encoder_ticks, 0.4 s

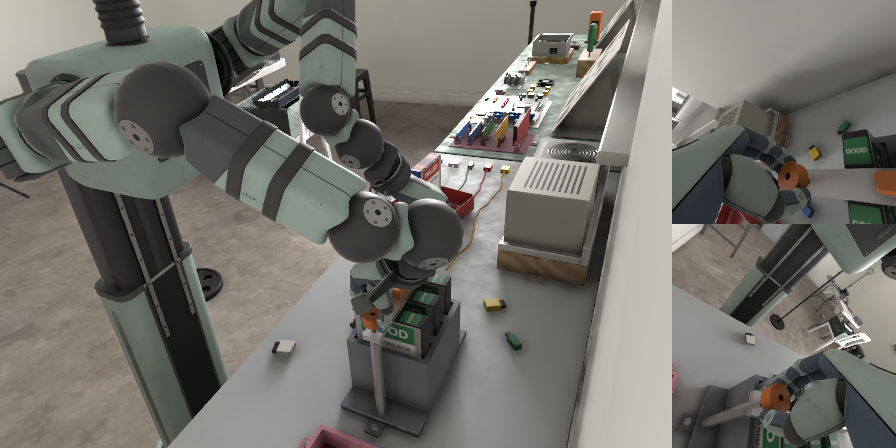R joints 108 5 15 57 -33 -81 -113, 510 -114 195, -1 0 -100, -85 52 1, 21, tips 13 24 104, 18 58 105, 4 56 105, -11 52 102. L joints 121 -6 45 99 68 -1 48, 509 89 197, -1 0 -100, -74 -67 1, 22, tips 13 -21 104, 18 -56 106, 4 -55 106, -11 -49 103. Torso joints 817. Base. Camera 758 -570 650, -46 73 -51, 87 48 -11
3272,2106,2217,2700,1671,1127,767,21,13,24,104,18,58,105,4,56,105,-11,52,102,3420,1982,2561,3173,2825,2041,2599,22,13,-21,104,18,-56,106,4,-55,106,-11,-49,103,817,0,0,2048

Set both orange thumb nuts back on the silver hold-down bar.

3272,2108,2215,2701,1669,1128,765,6,15,44,96,16,41,100,4,50,103,-11,52,102,3418,1977,2561,3168,2825,2039,2600,7,15,-34,101,17,-47,104,4,-52,104,-11,-49,103,817,0,0,2048
